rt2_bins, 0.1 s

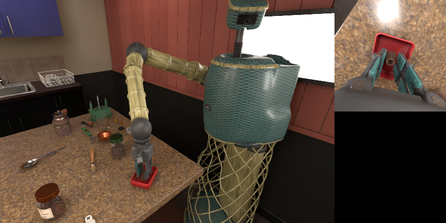R 630 201 42, 0 0 -100, 80 -60 0, 30. Base. Camera 730 838 637, -29 -86 -41, -95 32 0

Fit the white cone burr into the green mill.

0 128 128 135 128 128 128 188 128 128 128
